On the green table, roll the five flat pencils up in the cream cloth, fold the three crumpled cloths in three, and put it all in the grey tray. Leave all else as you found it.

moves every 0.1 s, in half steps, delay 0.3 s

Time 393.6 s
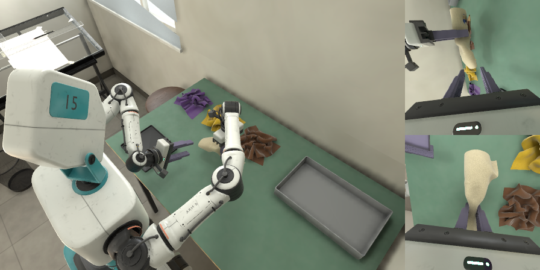C550 R510735414491599492572512568020e508669344 L472723420563550559463587466048e408672450

L520510482e535478470
L527512477502500498500e540480465
L531516472504500498500e544496463
L532518468503500496500e544512463
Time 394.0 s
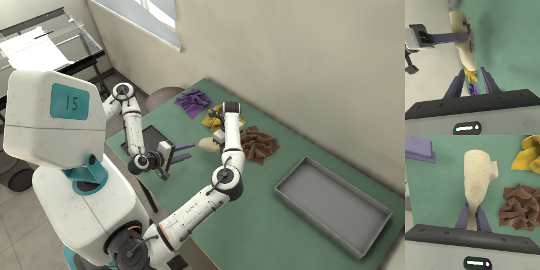C550 R510735414491599492572512568020e508669344 L474724419564549559464587466048e411669448

L534518466502500496500
L536518467504500498500
L536518467504500498500
L534518468502500496500
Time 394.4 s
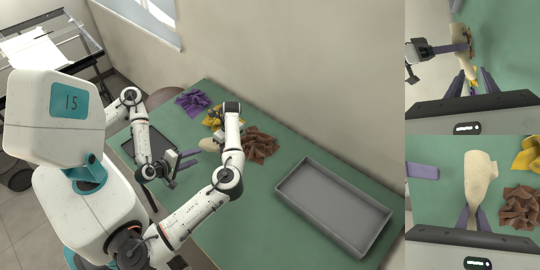C550 R510735414491599492572512568020e508669344 L481728412565546561467589468048e421668439

L533516470502502496500
L527514475502502498500
L524510479502500498500
L516508486502500498500
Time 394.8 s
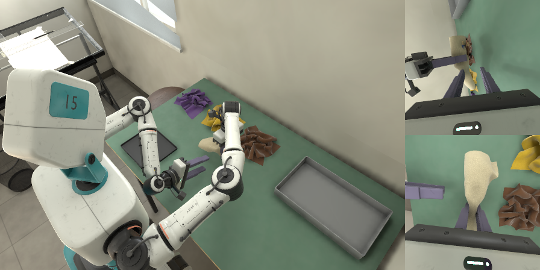C550 R510735414491599492572512568020e508669344 L489732405566543562469590470048e428673431

L509506491
L505502495
L502500498
hold
